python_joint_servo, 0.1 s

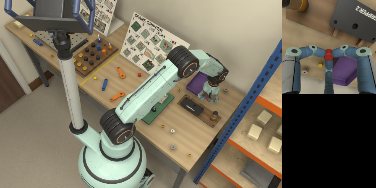R joints 17 45 85 3 43 -100, 533 -170 50, 0 0 -100, 16 99 0, 15, tips 0 -17 131, 14 8 130, -13 8 130. Torso joints 287. Base. Camera -344 -388 1322, 43 35 -83, 64 -77 0
arm.servo_j([0.297, 0.789, 1.487, 0.052, 0.749, -1.747])
arm.gripper.move(0.015)
arm.move_thumb(0.000, -0.017, 0.131)
arm.move_index(0.014, 0.008, 0.130)
arm.move_middle(-0.013, 0.008, 0.130)
torso.move(0.287)
base.move(0.000, 0.000, 0.000)

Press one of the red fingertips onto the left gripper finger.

arm.servo_j([0.326, 0.664, 1.733, 0.067, 0.630, -1.721])
arm.gripper.move(0.001)
arm.move_thumb(0.000, -0.007, 0.124)
arm.move_index(0.000, 0.000, 0.120)
arm.move_middle(0.000, 0.000, 0.121)
